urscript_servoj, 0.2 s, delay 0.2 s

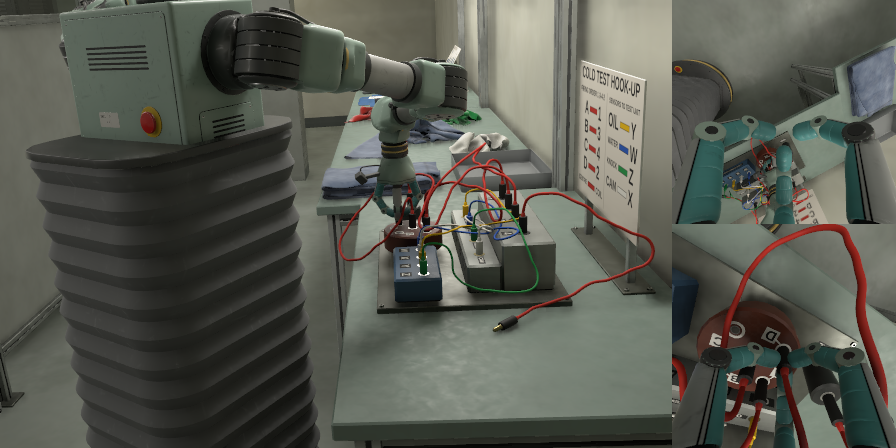R joints 74 20 -96 75 100 -85 51, 563 -91 85, 6 3 -100, 84 53 7, 10, tips 0 -13 132, 11 7 132, -11 7 132. L joints 105 57 -82 116 134 -123 -38, 474 293 411, 26 4 -97, 74 64 22, 22, tips 0 19 133, 16 -9 133, -17 -10 133. Torso joints 499. Base. Camera -751 -934 561, 75 59 -29, 60 -80 -8
servoj([1.2847, 0.3411, -1.6786, 1.3131, 1.7467, -1.4824, 0.8930]) # right
rq_move(237) # right
set_thumb([0.000, -0.013, 0.132]) # right
set_index([0.011, 0.007, 0.132]) # right
set_middle([-0.011, 0.007, 0.132]) # right
servoj([1.8310, 0.9883, -1.4387, 2.0327, 2.3450, -2.1399, -0.6654]) # left
rq_move(215) # left
set_thumb([0.000, 0.019, 0.133]) # left
set_index([0.016, -0.009, 0.133]) # left
set_middle([-0.017, -0.010, 0.133]) # left
set_torso([0.499])
set_base([0.000, 0.000, 0.0000])

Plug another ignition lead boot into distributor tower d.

servoj([1.2874, 0.3463, -1.6782, 1.3240, 1.7471, -1.4830, 0.8970]) # right
rq_move(212) # right
set_thumb([0.000, -0.021, 0.133]) # right
set_index([0.018, 0.011, 0.133]) # right
set_middle([-0.018, 0.010, 0.133]) # right
rq_move(214) # left
set_index([0.017, -0.009, 0.133]) # left
set_base([0.000, 0.000, -0.0001])
